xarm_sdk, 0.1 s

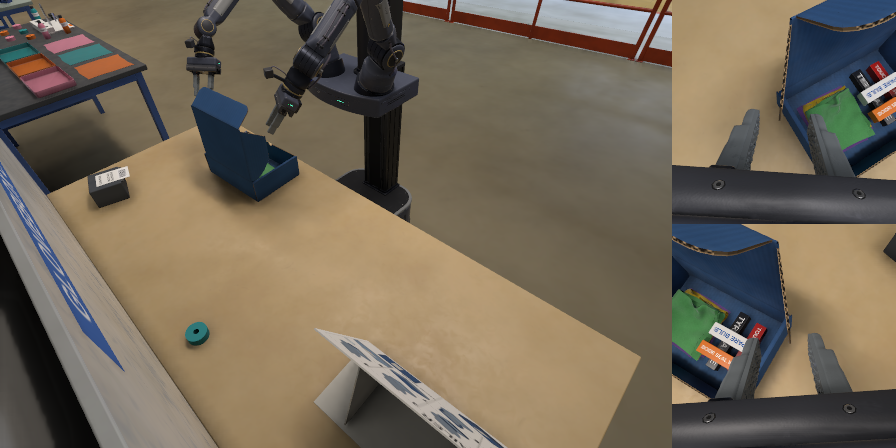R 653 -157 1079, 51 36 -78, 60 -80 3, 40. L 630 224 1078, 55 -30 -78, -51 -86 -3, 41. Base. Camera 1188 1152 1675, -46 -54 -70, -72 69 -6
right.set_servo_cartesian([653.3, -157.2, 1079.3, 177.8, -38.7, 38.5])
right.set_gripper_position(307)
left.set_servo_cartesian([630.2, 224.1, 1078.4, -177.6, -38.8, -32.0])
left.set_gripper_position(315)
base.move(0.0, 0.0, 0.0)

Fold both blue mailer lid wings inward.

right.set_servo_cartesian([657.7, -155.3, 1073.7, 177.9, -38.7, 38.9])
right.set_gripper_position(268)
left.set_servo_cartesian([634.2, 222.5, 1072.8, -177.5, -38.8, -32.0])
left.set_gripper_position(269)
